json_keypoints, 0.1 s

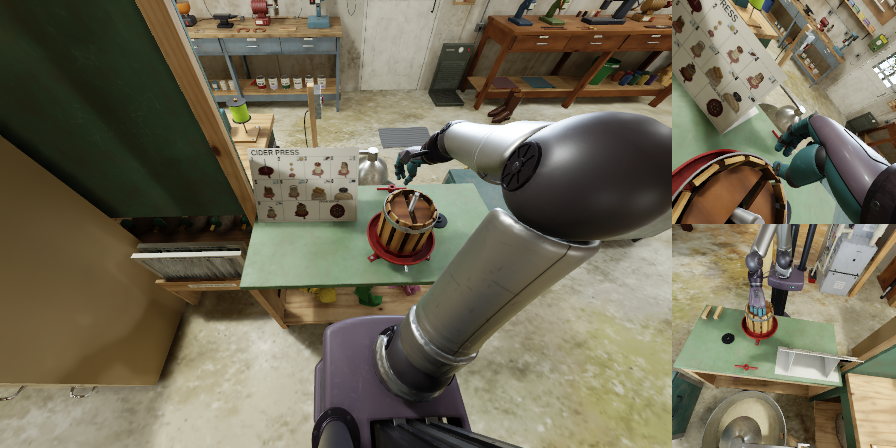R 552 -84 279, 1 -3 -100, 95 32 0, 13, tips 15 32 124, 24 60 125, 6 61 125, -10 40 66, -21 39 60. Base. Camera 15 151 773, 59 -2 -81, -3 -100 0
{"arm": {"points": [550.7, -80.1, 398.8, 536.0, -89.3, 278.9, 567.4, -78.7, 278.8], "thumb": [15.0, 32.5, 124.2], "index": [23.9, 60.3, 125.2], "middle": [5.9, 60.8, 125.3], "ring": [-10.1, 40.3, 65.8], "little": [-21.1, 39.3, 59.5]}, "base": [0.0, 0.0, 0.000]}

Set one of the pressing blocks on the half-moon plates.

{"arm": {"points": [534.6, -123.2, 429.7, 518.3, -133.2, 309.8, 551.4, -116.7, 309.7], "thumb": [15.0, 26.5, 124.2], "index": [23.9, 66.8, 125.2], "middle": [5.9, 66.9, 125.3], "ring": [-10.1, 40.2, 65.8], "little": [-20.8, 39.5, 59.5]}, "base": [0.0, 0.1, 0.000]}
